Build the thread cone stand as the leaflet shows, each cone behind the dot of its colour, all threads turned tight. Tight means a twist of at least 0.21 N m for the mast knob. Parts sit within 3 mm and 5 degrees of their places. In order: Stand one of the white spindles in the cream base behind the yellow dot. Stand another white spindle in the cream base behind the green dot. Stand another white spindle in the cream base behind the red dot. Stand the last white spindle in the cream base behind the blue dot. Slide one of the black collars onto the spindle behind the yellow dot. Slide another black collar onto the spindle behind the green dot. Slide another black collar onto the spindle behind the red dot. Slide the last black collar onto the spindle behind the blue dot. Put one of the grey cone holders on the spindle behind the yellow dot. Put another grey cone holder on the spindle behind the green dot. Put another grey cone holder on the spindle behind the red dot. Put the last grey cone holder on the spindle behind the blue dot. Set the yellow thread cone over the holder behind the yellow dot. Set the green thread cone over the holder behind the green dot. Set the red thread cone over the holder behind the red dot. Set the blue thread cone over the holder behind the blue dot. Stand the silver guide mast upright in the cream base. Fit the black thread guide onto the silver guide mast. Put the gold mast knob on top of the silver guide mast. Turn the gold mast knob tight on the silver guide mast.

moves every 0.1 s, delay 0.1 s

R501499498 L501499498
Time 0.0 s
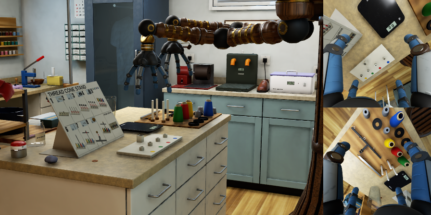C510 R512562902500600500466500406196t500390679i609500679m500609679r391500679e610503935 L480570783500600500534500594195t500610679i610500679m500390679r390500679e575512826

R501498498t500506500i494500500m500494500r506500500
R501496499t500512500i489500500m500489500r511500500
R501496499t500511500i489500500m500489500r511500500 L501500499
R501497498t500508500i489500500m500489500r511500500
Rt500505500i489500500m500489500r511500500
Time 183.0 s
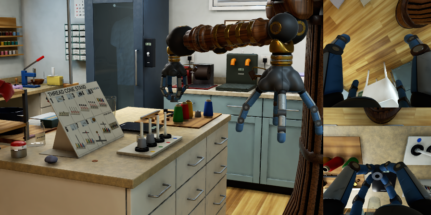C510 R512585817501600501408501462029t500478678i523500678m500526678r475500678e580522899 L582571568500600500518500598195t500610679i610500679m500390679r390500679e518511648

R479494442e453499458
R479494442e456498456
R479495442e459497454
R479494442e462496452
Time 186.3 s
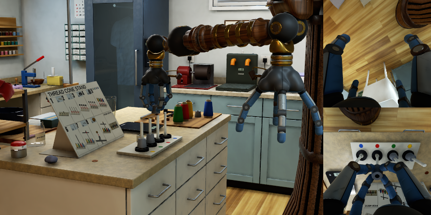C510 R492588749500600500408500462029t500477678i523500678m500525678r475500678e538521843 L582571568500600500518500598195t500610679i610500679m500390679r390500679e518511648

R504508500
R501509501
R501511501
R502517500e501507498
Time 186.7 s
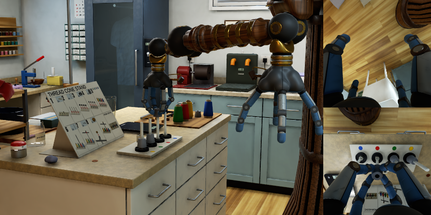C510 R493592749500600500408500461029t500477678i523500678m500525678r475500678e538524843 L582571568500600500518500598195t500610679i610500679m500390679r390500679e518511648

R502525501e501509497
R501532501
R501536500
R502534500
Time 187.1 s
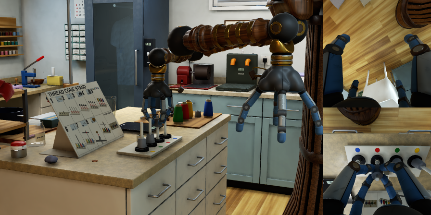C510 R493604748501600500408501462029t500477678i523500678m500525678r475500678e539529842 L582571568500600500518500598195t500610679i610500679m500390679r390500679e518511648

R502526501
R502517501
R501511501e501503498
R501505501
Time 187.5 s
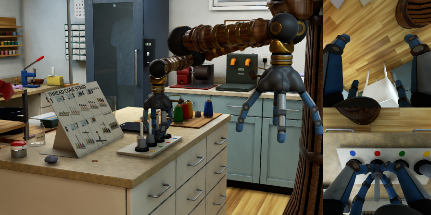C510 R493615748501600500408501461029t500477678i523500678m500525678r475500678e541536841 L582571568500600500518500598195t500610679i610500679m500390679r390500679e518511648

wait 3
Rt500508496i488500494m500488494r512500494
Rt500503499i496500498m500496498r504500498
Rt500499500i501500500m500501500r499500500
Rt500499500i501500500m500501500r499500500
Rt500498500i502500500m500501500r499500500
Rt500498500i502500500m500502500r498500500
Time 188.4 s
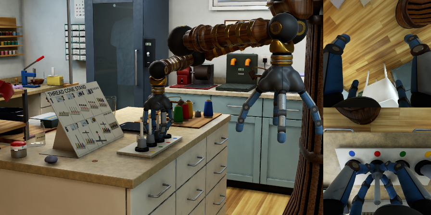C510 R493616748500600500408500462033t500475679i525500679m500528678r473500678e541536841 L582571568500600500518500598195t500610679i610500679m500390679r390500679e518511648

Rt500493500i507500500m500506500r494500500
Rt500493500i507500500m500507500r493500500
Rt500494500m500504500r496500500
Rm500501501r499500501
hold
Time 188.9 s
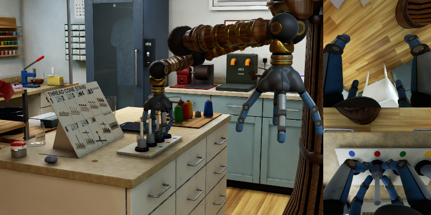C510 R493616748500600500408500462047t500467679i532500678m500534678r467500678e541536841 L582571568500600500518500598195t500610679i610500679m500390679r390500679e518511648

R501494501
R501486501
R502475501
R502465501
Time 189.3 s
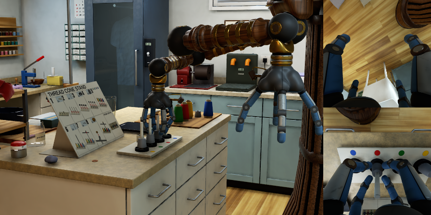C510 R493612748500600500408500462047t500467679i533500679m500533679r467500679e541534841 L582571568500600500518500598195t500610679i610500679m500390679r390500679e518511648

R502456501e494478502
R502453504e494474504
R505462512
R509474523500501500500
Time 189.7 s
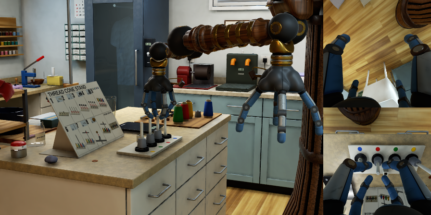C510 R494593750500600500408500461047t500467679i533500679m500533679r467500679e539526844 L582571568500600500518500598195t500610679i610500679m500390679r390500679e518511648

R515487537
R519495548500501499500e520501542
R522499556500502499500e525501546
R523500560500502499500e532502551
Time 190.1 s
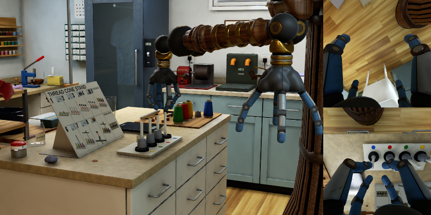C510 R500588767499600500407499463047t500467679i533500679m500533679r467500679e545524859 L582571568500600500518500598195t500610679i610500679m500390679r390500679e518511648

R524500562500502499500e536502550
R524500562e539502547
R524500561501502499500e541502544
R524501561e544500542
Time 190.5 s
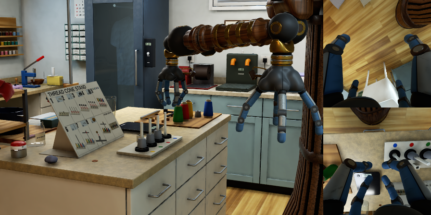C510 R510588794499600499406499466047t500467679i533500679m500533679r467500679e561524882 L582571568500600500518500598195t500610679i610500679m500390679r390500679e518511648

R524501562501502499500e547500539
R524500562e550500536
R524500562500502499500e552498533
R523500562500502499500e553495530
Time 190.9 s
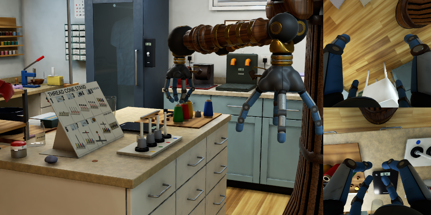C510 R520588821499600499405499468047t500467679i533500679m500533679r467500679e583525900 L582571568500600500518500598195t500610679i610500679m500390679r390500679e518511648

R523500562501502499500e552495525
R524500561501502500500e552496520
R524500561e554495518
R524500561500502500500e553495514
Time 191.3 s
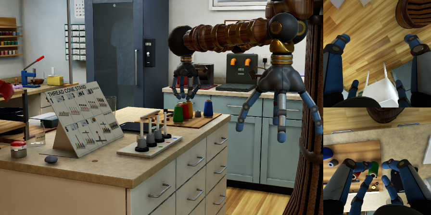C510 R529589848499600499404499471047t500467679i533500679m500533679r467500679e608523913 L582571568500600500518500598195t500610679i610500679m500390679r390500679e518511648

R523499561e549494510
R523500561501502499500e546494507
R524500560501502499500e545494505
R523500559501502500500e540495502
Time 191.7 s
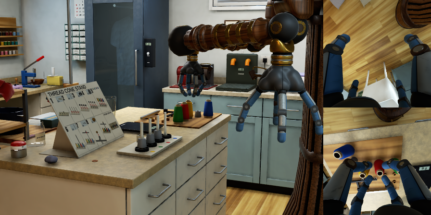C510 R539589875500600499404499473047t500467679i533500679m500533679r467500679e632521918 L582571569500600500518500598195t500610679i610500679m500390679r390500679e518511648

R521499555501502500500e534494501
R519500548501502500500e528494500
R515506536
R510512524
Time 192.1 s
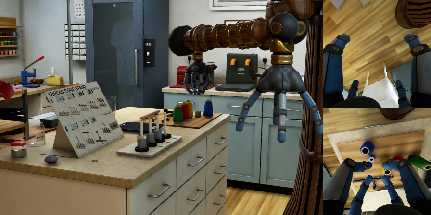C510 R548589899499600499403499476047t500467679i533500679m500533679r467500679e649519919 L582571569500600500518500598195t500610679i610500679m500390679r390500679e518511648

R505514512
R502512503
R501506500
hold
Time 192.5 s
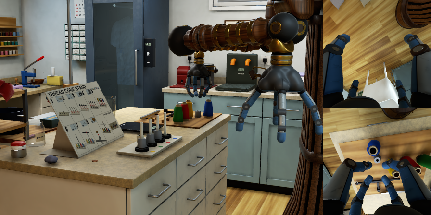C510 R549595903500600500403499476047t500467679i533500679m500533679r467500679e653521918 L582571569500600500518500598195t500610679i610500679m500390679r390500679e518511648

R501499499500501500500
hold
hold
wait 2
R501499499
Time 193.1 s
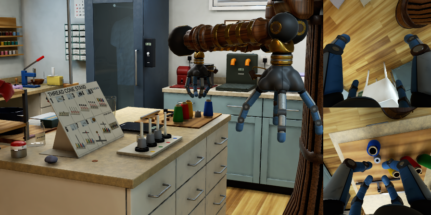C510 R549595903500600500403500477047t500467679i533500679m500533679r467500679e653522918 L582571569500600500518500598195t500610679i610500679m500390679r390500679e518511648

R501499498
hold
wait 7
R501500500t500495500i506500500m500505500r494500500
R501500501t500489500i511500500m500510500r489500500
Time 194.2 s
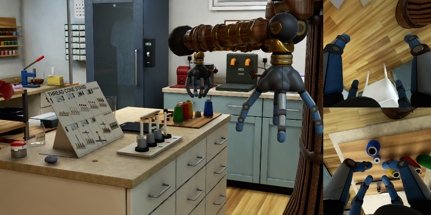C510 R549595903500600500403500477047t500467679i533500679m500533679r467500679e653522918 L582571569500600500518500598195t500610679i610500679m500390679r390500679e518511648

R500501503
R500501504t500495500m500506500
R500501503
R500501503
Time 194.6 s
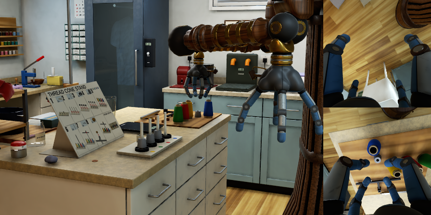C510 R549596904500600500403500477067t500456679i543500679m500543679r457500679e653522918 L582571569500600500518500598195t500610679i610500679m500390679r390500679e518511648

R501501503
R501501503
R500502503
R500504502
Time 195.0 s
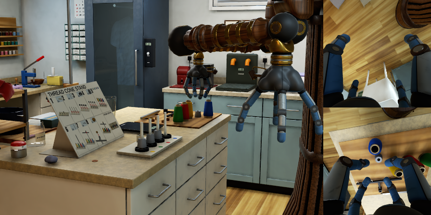C510 R549596906500600500403500477068t500456679i544500679m500543679r456500679e653522918 L582571569500600500518500598195t500610679i610500679m500390679r390500679e518511648

R501510501
R501518500
R501529499e496511498
R501537500e496517496
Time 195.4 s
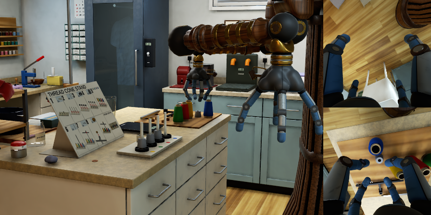C510 R548601906500600499403500477068t500456679i544500679m500543679r456500679e652525917 L582571569500600500518500598195t500610679i610500679m500390679r390500679e518511648

R501538500e496520495
R501532499
R501523499
R501514499
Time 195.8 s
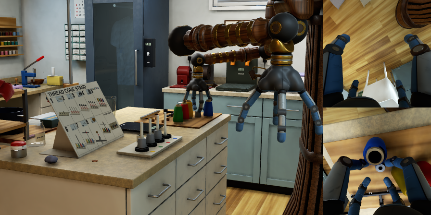C510 R548617906500600499403500477068t500456679i544500679m500543679r456500679e652532916 L582571569500600500518500598195t500610679i610500679m500390679r390500679e518511648

R501506500501500500500
hold
hold
Rt500502500i498500500m500497500r503500500
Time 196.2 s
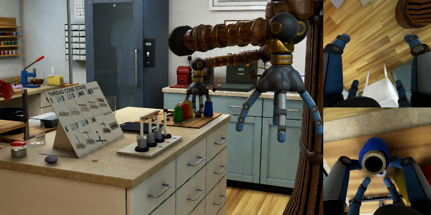C510 R548621906500600500403500477068t500456679i544500679m500543679r456500679e651535915 L582571569500600500518500598195t500610679i610500679m500390679r390500679e518511648

Rt500505500i496500500m500495500r505500500
Ri496500500m500495500r505500500
Rt500505500i496500500m500495500r505500500
Rt500505500i496500500m500495500r505500500
Rt500505500i496500500m500495500r505500500
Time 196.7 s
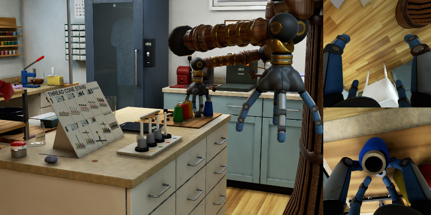C510 R548621906500600500403500477057t500462679i540500679m500538679r462500679e651535915 L582571569500600500518500598195t500610679i610500679m500390679r390500679e518511648

Rt500505500i495500500m500495500r505500500
Rt500505500i495500500m500495500r506500500
Rt500505500i495500500m500495500r506500500
Rt500505500i495500500m500494500r506500500
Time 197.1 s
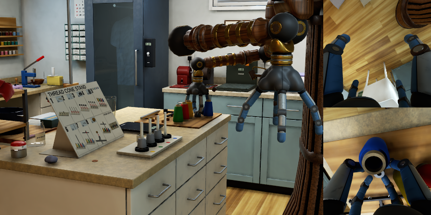C510 R548621906500600500403500477045t500468679i534500679m500532679r468500679e651535915 L582571569500600500518500598195t500610679i610500679m500390679r390500679e518511648

Rt500505500i495500500m500494500r506500500
Rt500505500i495500500m500494500r506500500
Rt500505500i495500500m500494500r506500500
Rt500499500i499500500m500499500r506500500
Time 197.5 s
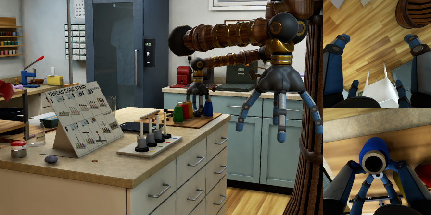C510 R548621906500600500403500477033t500474679i529500679m500526680r475500679e651535915 L582571569500600500518500598195t500610679i610500679m500390679r390500679e518511648

Rt500502499i498500499m500497498r502500499
Rt500507497i491500496m500490495r508500496
Rt500511495i484500493m500484492r514500492
Rt500514493i480500490m500479489r518500489
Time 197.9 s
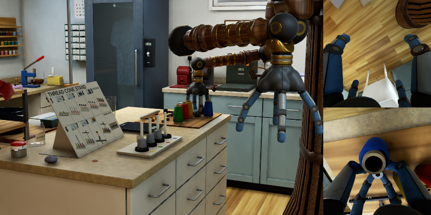C510 R548621906500600500403500477031t500475679i528500679m500525680r478500679e651535915 L582571569500600500518500598195t500610679i610500679m500390679r390500679e518511648

Rm501480490r518500490
hold
hold
R501494499
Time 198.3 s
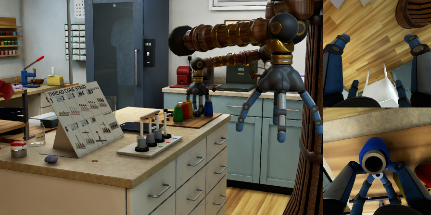C510 R548621906500600500403500477029t500476679i527500679m500524679r479500679e651535915 L582571569500600500518500598195t500610679i610500679m500390679r390500679e518511648

R501487499
R501476499
R500466497e498483505
R498461494e496479506
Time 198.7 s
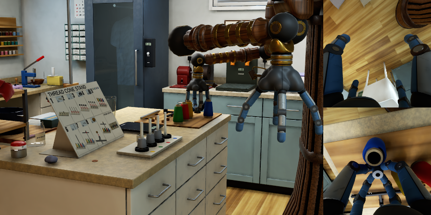C510 R548614906500600500403500477029t500476679i527500679m500524679r479500679e652532916 L582571569500600500518500598195t500610679i610500679m500390679r390500679e518511648

R496459489500499500500e493480506
R494462481e488483505
R491466473e483487504
R486472462499499500500e474490503
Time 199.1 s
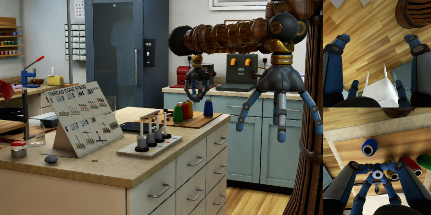C510 R546597900499600501403500476029t500476679i527500679m500524679r479500679e650523918 L582570569500600500518500598195t500610679i610500679m500390679r390500679e518511648

R481478451499498500500e465493502
R478486445500498500500e457497500
R478494441500498499500m502481490r516501491e451502497
R478498440499498500500e448505493
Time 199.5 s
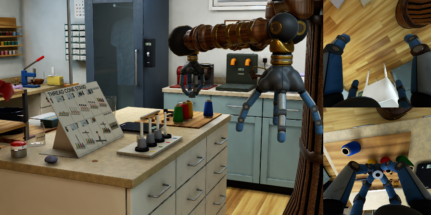C510 R537589878500600501404500473029t500476679i527500679m500524679r479500679e636520919 L582571569500600500518500598195t500610679i610500679m500390679r390500679e518511648

R478498441499498500500e448505491
R478498441499497500500e446504488
R478498440
R478498440499498501500
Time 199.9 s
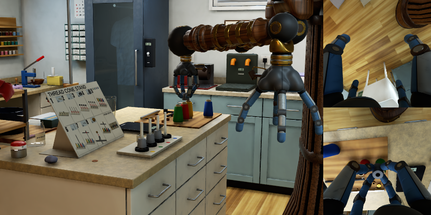C510 R527588851500600501405501470029t500476679i527500679m500524679r479500678e613521915 L582571569500600500518500598195t500610679i610500679m500390679r390500679e518511648

R478498441499498501500e444504476
R478498441500498500500e443501473
R478497441500497500500e444501469
R478497441e447503465
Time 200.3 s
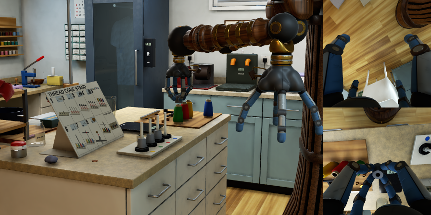C510 R517588824501600501405501467029t500476679i527500679m500524679r479500678e589523904 L582571568500600500518500598195t500610679i610500679m500390679r390500679e518511648

R478497441499498501500e450503462
R478498441499498501500e453499461
R478498442499498501500
R478498444499498501500
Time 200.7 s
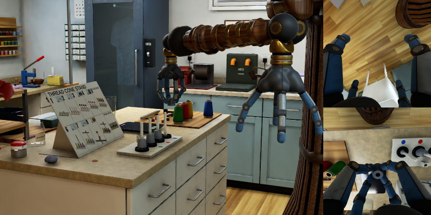C510 R507587798501600501406501465029t500476679i527500679m500524679r479500678e566523887 L582571568500600500518500598195t500610679i610500679m500390679r390500679e518511648

R480498446499498501500e464499456
R483498454499498501500i481499490m503481490e471498461
R487498465e478497468
R491499477499499502500e486499478
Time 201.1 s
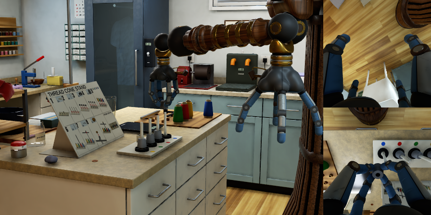C510 R499586775501600501407501462029t500476679i527500679m500524679r479500678e550522868 L582571568500600500518500598195t500610679i610500679m500390679r390500679e518511648

R495498488
R499499496
hold
Ri481500490r516499492
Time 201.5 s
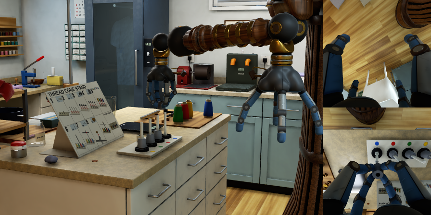C510 R496586769500600500408500461029t500476679i527500679m501524679r479500678e546521862 L582571568500600500518500598195t500610679i610500679m500390679r390500679e518511648

hold
hold
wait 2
R501499502
hold
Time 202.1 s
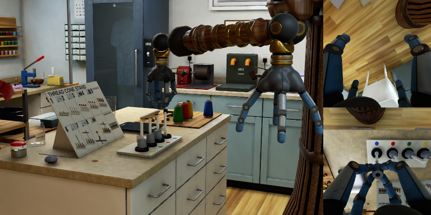C510 R496586769500600500408499461029t500476679i527500679m501524679r479500679e546522862 L582571568500600500518500598195t500610679i610500679m500390679r390500679e518511648

hold
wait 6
R507501500
R512502499500500499500
R512505498
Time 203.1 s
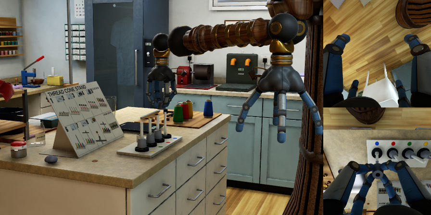C510 R497586769500600500408500461029t500476679i527500679m501524679r479500679e546522862 L582571568500600500518500598195t500610679i610500679m500390679r390500679e518511648

R509507498
R506508499
R503510501
R502515501
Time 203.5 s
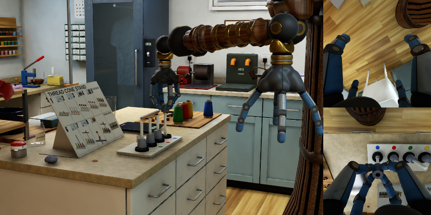C510 R501589768500600500408500461029t500476679i527500679m501524679r479500679e547524862 L582571568500600500518500598195t500610679i610500679m500390679r390500679e518511648

R501521501
R501531501e502513496
R502539501e503516496
R502538501
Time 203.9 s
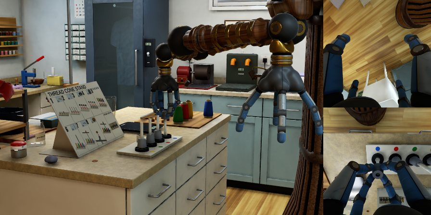C510 R501600769501600500408501461029t500476679i527500679m501524679r479500679e548529862 L582571568500600500518500598195t500610679i610500679m500390679r390500679e518511648

R501531501500500501500t501513493i480501490m502482491r515499492
R501521501
R502513501
R502506501
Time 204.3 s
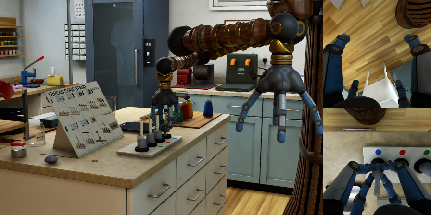C510 R501614769501600500408501461029t500476679i527500679m500524679r479500679e550536861 L582571568500600500518500598195t500610679i610500679m500390679r390500679e518511648

hold
hold
Rt501510495i485500492m502486493r512500494
Rt500503499i495500498m501495498r504500498
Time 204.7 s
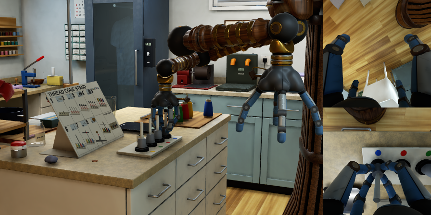C510 R501615769500600500408500461029t500476678i527500679m500525679r479500679e550537861 L582571568500600500518500598195t500610679i610500679m500390679r390500679e518511648

Rt500499500i501500500m500501500r499500500
Rt500499500i501500500m500501500r499500500
Rt500498500i501500500m500501500r498500500
Rt500498499i502500499m500502499r498500499
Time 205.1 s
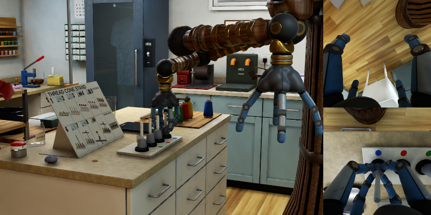C510 R501615769500600500408500461033t500474679i529500679m500527680r477500679e550537861 L582571568500600500518500598195t500610679i610500679m500390679r390500679e518511648

Rt500495499i505500499m500506499r493500499
Rt500493500i507500500m500508499r491500500
Ri504500500m500505500
Ri500500501
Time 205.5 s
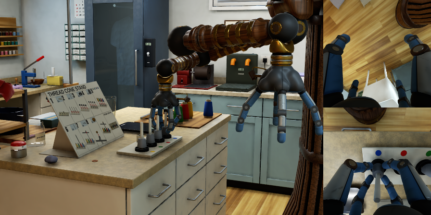C510 R501615769500600500408500461047t500467679i535500679m500533679r468500679e550537861 L582571568500600500518500598195t500610679i610500679m500390679r390500679e518511648

Ri498500500
R501494501r499500500
R501487501
R501476500e495486500
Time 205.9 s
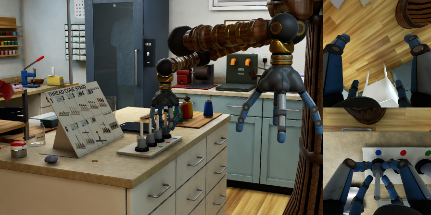C510 R501614769500600500408500461048t500467679i534500679m500534679r467500679e550537861 L582571568500600500518500598195t500610679i610500679m500390679r390500679e518511648

R501466501e494482501
R503457506e496480505
R505454513e499477511
R508461525
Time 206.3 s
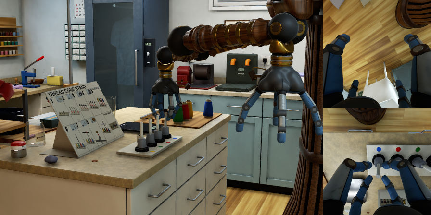C510 R502598770500600500408500461048t500467679i534500679m500534679r467500679e549530863 L582571568500600500518500598195t500610679i610500679m500390679r390500679e518511648

R511472537t500497500i503500500m500503500r497500500
R514484550t500494500i506500500m500506500r494500500e526492538
R517492559m500505500e534495543
R519496563e539497543
